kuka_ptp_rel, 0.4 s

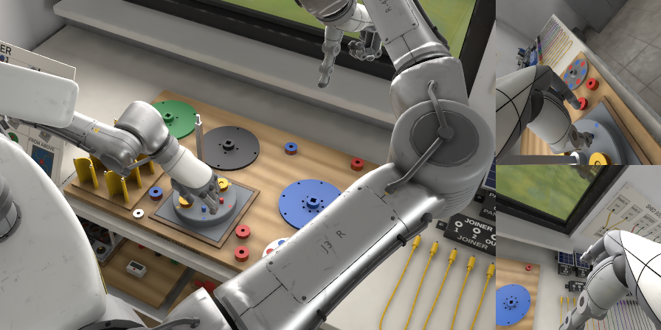R joints 101 26 -64 71 -114 88 -115, 677 97 473, 0 0 -100, 100 0 0, 71, tips 9 -10 133, 17 108 136, 7 47 81, -11 43 72. L joints 12 70 -47 133 44 -41 -7, 457 262 105, 20 7 -98, -38 92 -2, 26, tips 14 -21 134, 16 -80 135, 6 -47 79, -11 -44 71. Torso joints 826. Camera 39 -471 1086, 42 56 -72, 80 -60 0

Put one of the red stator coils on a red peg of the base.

R: PTP_REL {A1 0.04, A2 -0.06, A3 -0.01, A4 0.00, A5 -0.01, A6 0.03, A7 0.05}
R: GRIP(71.7)
L: PTP_REL {A1 3.52, A2 -17.21, A3 -0.08, A4 -0.78, A5 -13.77, A6 -18.85, A7 20.28}
L: GRIP(25.9)
L: SET_middle({middle_x 0.0, middle_y 0.1, middle_z 0.9})
